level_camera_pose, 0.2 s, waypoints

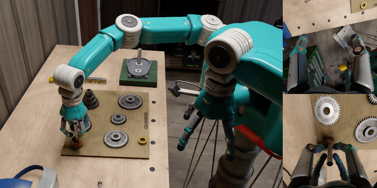R -188 669 684, 0 100 0, 68 0 -74, 26, tips 0 -20 123, 20 0 123, 0 19 123, -19 0 123. L 169 445 458, 0 100 0, -51 0 86, 126, tips 0 73 123, 73 0 123, 0 -73 123, -73 0 123. Camera 1628, 3 59 80, 100 -5 0
R453667421500600500568500426026t500500500i500500500m500500500r500500500 L542611364500600500449500586126t500500500i500500500m500500500r500500500

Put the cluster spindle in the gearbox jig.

R453668421500600500567500426010t500509500i492500500m500492500r508500500 L542611364500600500448500586126
